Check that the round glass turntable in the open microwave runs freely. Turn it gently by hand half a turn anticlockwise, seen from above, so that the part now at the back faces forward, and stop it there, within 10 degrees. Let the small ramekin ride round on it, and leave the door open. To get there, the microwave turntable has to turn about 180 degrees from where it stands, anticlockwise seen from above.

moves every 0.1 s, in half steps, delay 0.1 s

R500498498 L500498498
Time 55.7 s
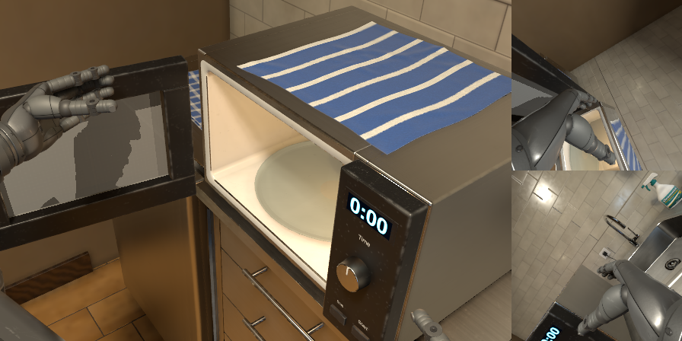C536 R560609343494490599600493505096t515488623i521606624m504606625r487607622l472604602e564666240 L452588418594487531530489405096t515512623i521394624m504394625r487393622l472396602e405670378

Lt507496501i500497499m500499500
Lt537474501i501491496m500491499r500496499
Lt558443487i503475486m500478495r499487495l497496497
Lt550418467i505470479m500461483r497472485l494491493
Lt510412453i505473478m500465479r496470480l490484486
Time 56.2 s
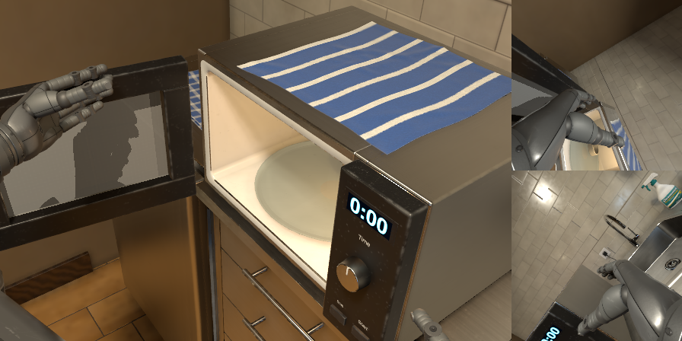C536 R560609343494490599600493505096t515488623i521606624m504606625r487607622l472604602e564666240 L452588418594487531530489405089t553488623i522385620m504383624r487388620l471395602e405670378

Lt485439464i503484485r496479484l491484485
Li501494494m500496497l494492492
Lt487491496i499500500m499501501r499495496
Lt495506506i493526520m498522515r500506505l499501501
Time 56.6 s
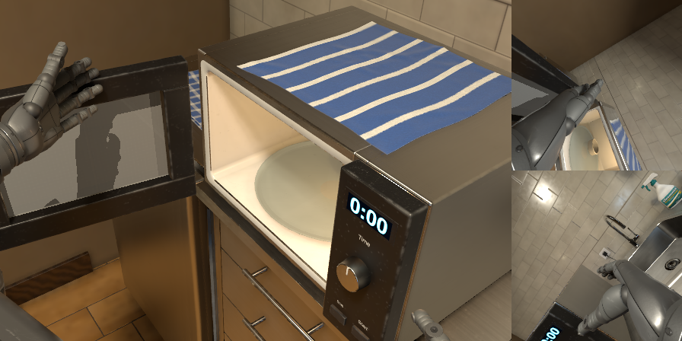C536 R560609342494490599600493505096t515488623i521606624m504606625r487607622l472604602e564666240 L452588417594487531529489405032t563401577i527359600m505350606r483362605l462381590e405670378

Lt492521512i490559528m499573514r502547516l502523512
Lt483535511i493580520m501598479r505588495l511562506
Lt471543500i497562506m502576453r506585458l515575477
Lt472534495m502531455r504547450l511551457
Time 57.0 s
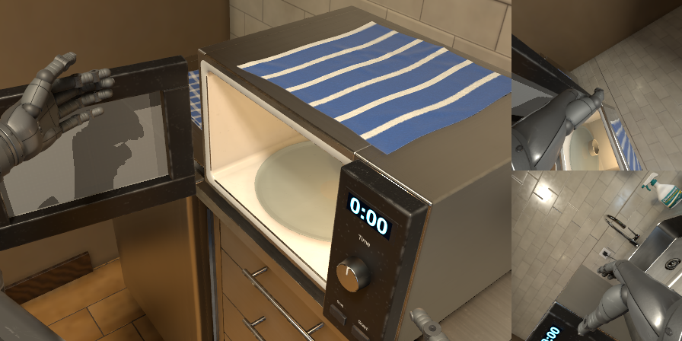C536 R559609343494490599600493505096t515488623i521606624m504606625r487607622l472604602e564666240 L452588418594487531530489405000t550418588i517414629m504425620r486413620l466410604e405670378

Lt482522494i500509498l507517464
Li500502499m500501494r501501491l503501485
Lt496503496i500502499r500500494l501500495
L503498494505502507500t497503498i500504499m500500499r500500496
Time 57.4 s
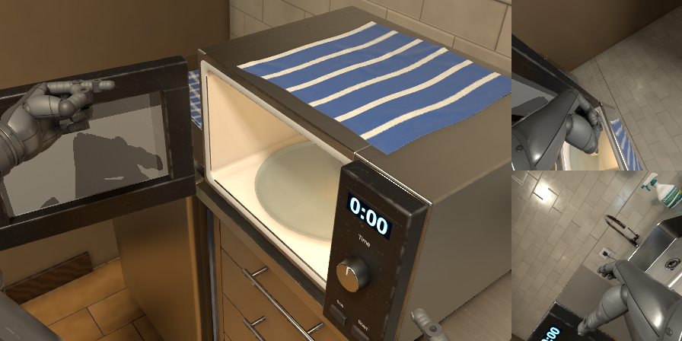C536 R560609343494490599600493505096t515488623i521606624m504606625r487607622l472604602e564666240 L452588418594487531530489405000t524453582i517447626m506456575r490460570l477461562e405670378

L503500490511504520500
L507506491518508531500
L511514491523510537500i500503499
L519522494525510542500
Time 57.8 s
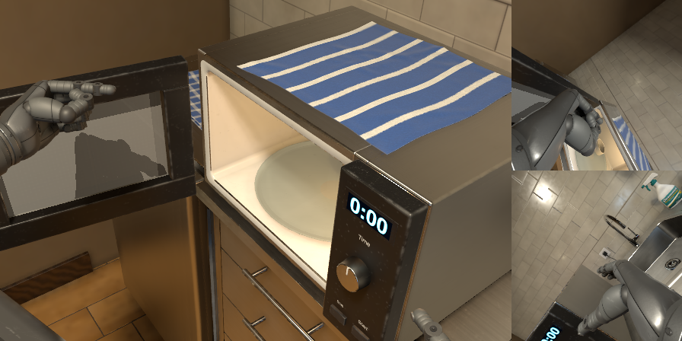C536 R560609343494490599600493505096t515488623i521606624m504606625r487607622l472604602e564666240 L453589417596497527527500404000t521456580i517450625m506456574r490460566l478461560e402669378

L525528497524510544500
L532534500524510544500
L536540503526512544500
L540542505526512544500
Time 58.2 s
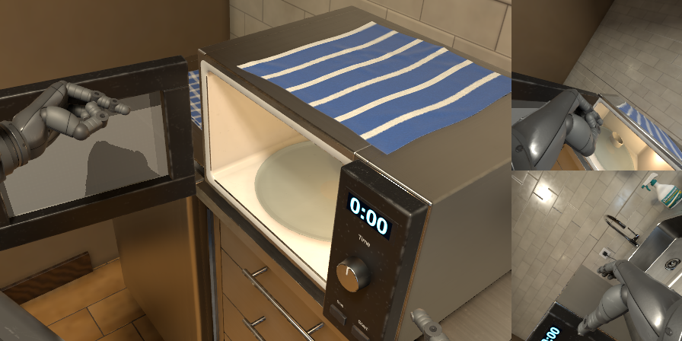C536 R560609343494490599600493505096t515488623i521606624m504606625r487607622l472604602e564666240 L458597416595523522516525404000t521456581i517452625m506456574r490460566l478461560e398669376

L543546510526510544500
L547548510525510542500
L549550511525510542500
L549550513525510542500
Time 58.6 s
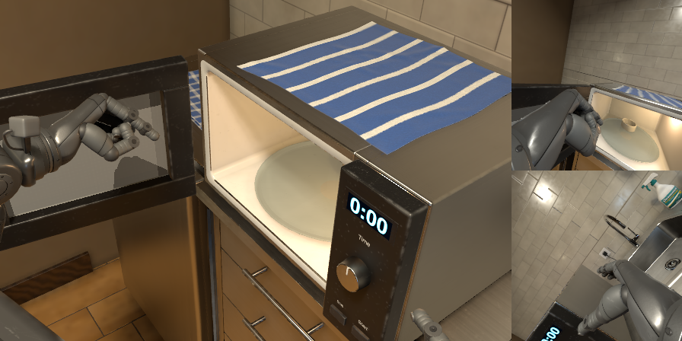C536 R560609343494490599600493505096t515488623i521606624m504606625r487607622l472604602e564666240 L466608418585549521496545411000t521456581i517452625m506456574r490460566l478461560e394668374

L551550513526510544500
L553550513526510544500
L553548513525510542500
L551546513525510542500
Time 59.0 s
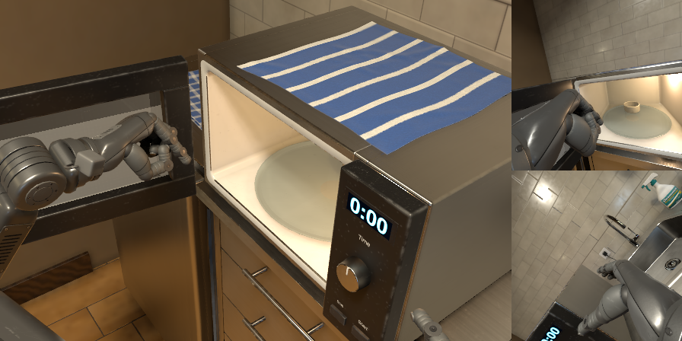C536 R560609343494490599600493505096t515488623i521606624m504606625r487607622l472604602e564666240 L477620422567569527473557422000t521456581i517452625m506456574r490460566l478461560e390663376

L549542513527512542500e482434526
L543536510523510539500
L535528507520508533500
L524516505513506522500
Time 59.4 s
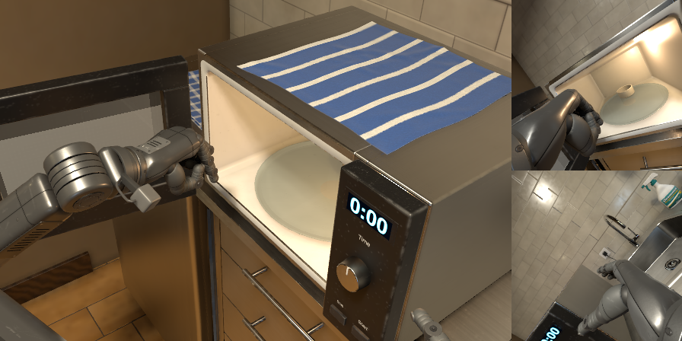C536 R560609343494490599600493505096t515488623i521606624m504606625r487607622l472604602e564666240 L486631425546581536449557436000t521456581i517452625m506456574r490460566l478461560e387649381

hold
hold
hold
hold
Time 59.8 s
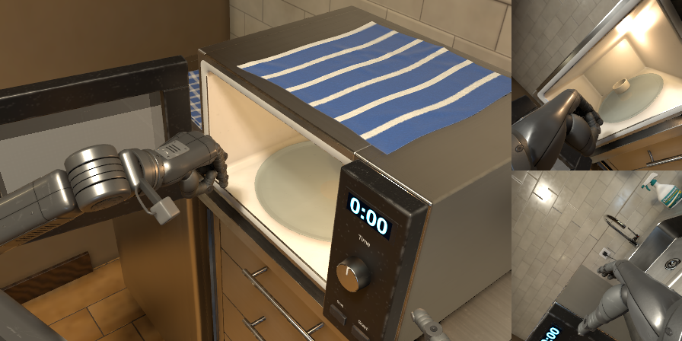C536 R560609343494490599600493505096t515488623i521606624m504606625r487607622l472604602e564666240 L489633426539583540442556441000t521456581i517452625m506456574r490460566l478461560e386643384

hold
L501496496
L501494494
hold
hold
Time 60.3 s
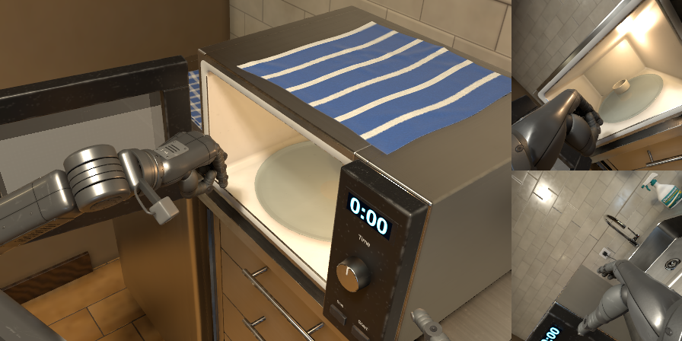C536 R560609343494490599600493505096t515488623i521606624m504606625r487607622l472604602e564666240 L489633426539583540442556441000t521456581i517452625m506456574r490460566l478461560e386643384

L504498501500498500500
L519502521500494500500
L535508539502490500500
L537508543502488500500e519438527
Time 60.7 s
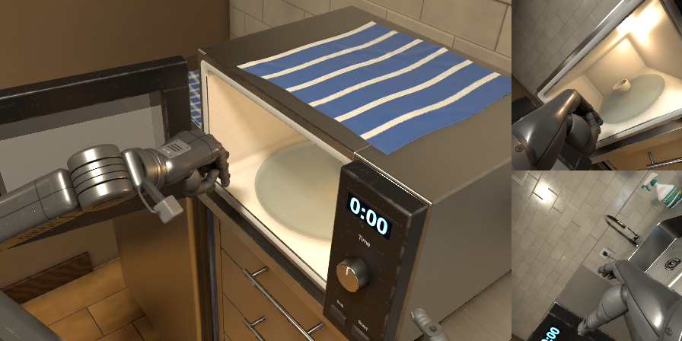C536 R560609343494490599600493505096t515488623i521606624m504606625r487607622l472604602e564666240 L491633428538583540443556439000t521456581i517452625m506456574r490460566l478461560e387639385

L527506538502490498500
L526504532500492498500
L526508530500492500500
L530506532502490500500
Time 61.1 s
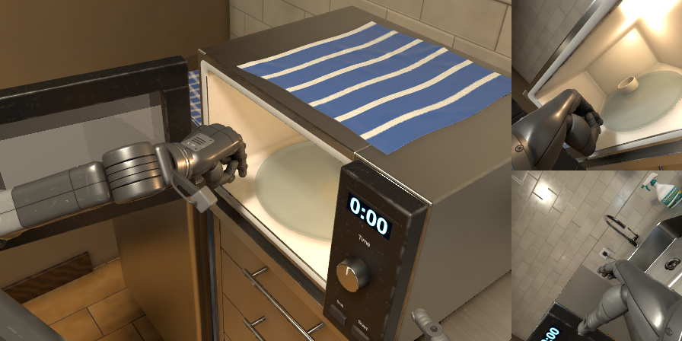C536 R560609343494490599600493505096t515488623i521606624m504606625r487607622l472604602e564666240 L497635437535583543448556436000t521456581i517452625m506456574r490460566l478461560e393636390

L544510550502486498500
L557512568502482498500
L564516577502480500500
L563516575502480500500
